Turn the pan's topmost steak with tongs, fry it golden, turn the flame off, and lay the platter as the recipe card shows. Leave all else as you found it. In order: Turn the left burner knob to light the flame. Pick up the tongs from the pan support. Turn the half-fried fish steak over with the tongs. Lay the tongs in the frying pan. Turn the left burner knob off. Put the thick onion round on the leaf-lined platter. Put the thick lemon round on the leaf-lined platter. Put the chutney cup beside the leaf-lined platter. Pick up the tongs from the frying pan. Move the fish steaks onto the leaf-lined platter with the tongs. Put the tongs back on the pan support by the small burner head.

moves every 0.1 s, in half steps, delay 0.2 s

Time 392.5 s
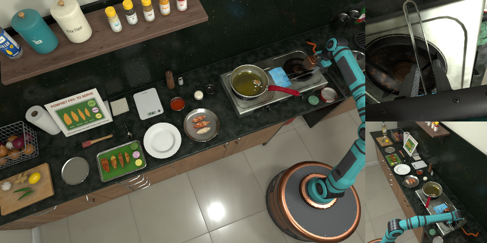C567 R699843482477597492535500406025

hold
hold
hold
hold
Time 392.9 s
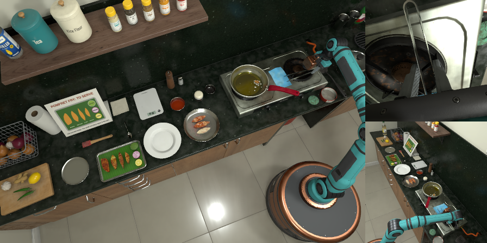C567 R699843482477597492535500406025

R499498497501500498522
hold
hold
hold
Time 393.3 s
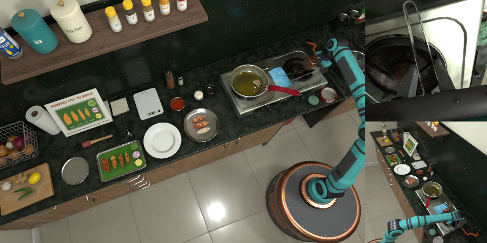C567 R699844482477597492535500406042

R500482500
R500452500
R503426499499500502533
R510410495499504504500
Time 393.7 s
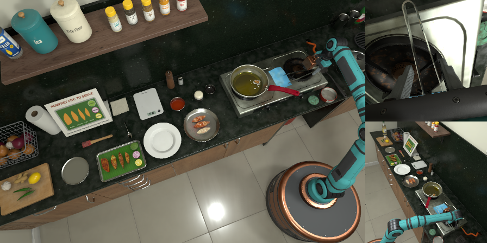C567 R699842482478597492535500406047

R525408496497508508500
R542410496497514514500
R561412496496520518500
R575412495497526522500
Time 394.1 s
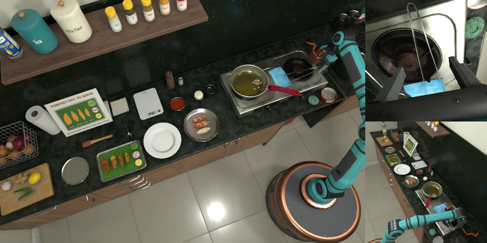C567 R701828482475596492532500405080

R581412495495528526500
R584412494496530526500
R585414495495530525500
R586414496496530526500
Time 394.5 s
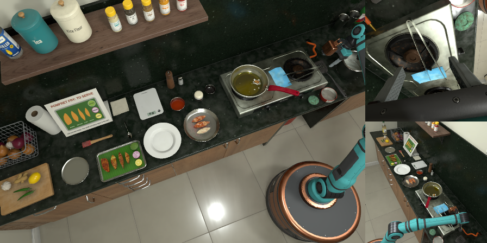C567 R713814482462592494518501402080

R571428496495524522500
R544456495497516514500
R516480497
hold
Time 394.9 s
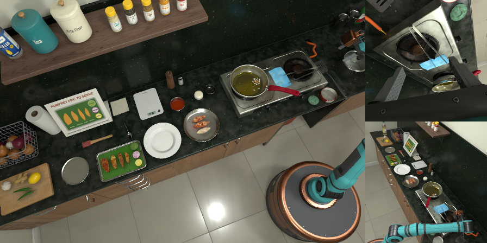C567 R727801482449586499502500400080

hold
hold
hold
hold
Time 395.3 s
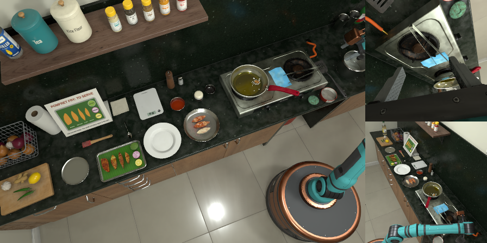C567 R728800481447585499500499400080

hold
hold
hold
hold
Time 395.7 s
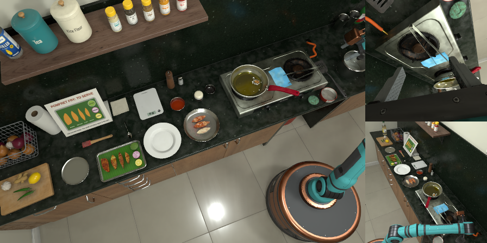C567 R728800481448585499500500400080

hold
hold
hold
hold
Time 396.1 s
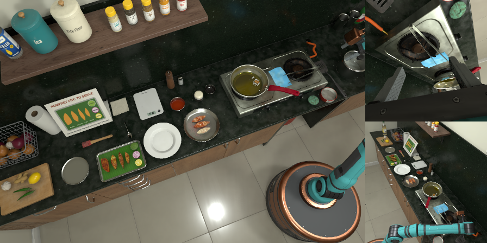C567 R728800481448585499500500400080

hold
hold
hold
hold
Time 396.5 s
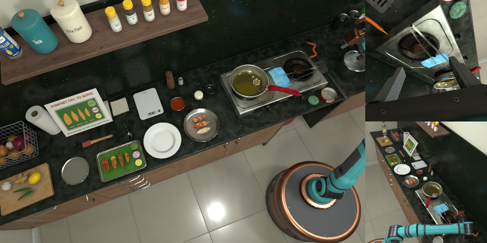C567 R728800481448585499500500400080

done
